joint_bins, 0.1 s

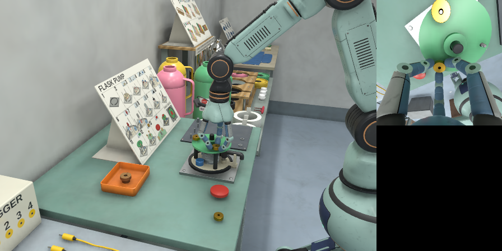R joints -6 6 116 -2 47 156, 387 38 103, 0 0 -100, -86 -51 0, 24, tips 0 -20 147, 18 10 146, -18 10 147. Torso joints 189. Base. Camera 222 915 568, 26 -87 -41, -96 -29 1

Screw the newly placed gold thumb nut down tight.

129 128 127 129 129 80 49 128 128 128 128 128 128 128 128 128 128 128 128 128
